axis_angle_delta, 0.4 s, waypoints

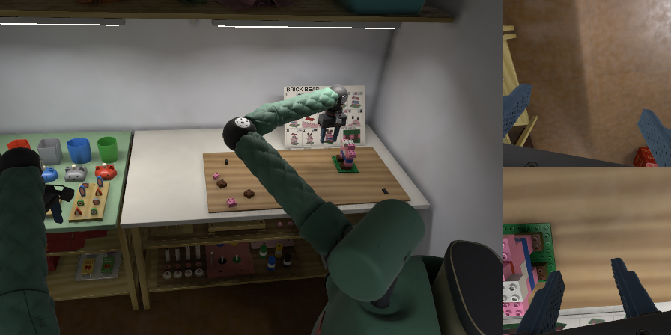R 160 -972 176, 0 -1 -100, 89 46 -1, 49. L 866 -51 325, 0 0 -100, 0 100 0, 110. Base. Camera 268 564 1071, 12 -81 -58, -98 -18 6

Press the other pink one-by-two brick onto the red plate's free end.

right position: 13.6 5.4 -2.0; rotation: 0.01 0.00 1.00 13.7
left position: 0.0 0.0 0.0
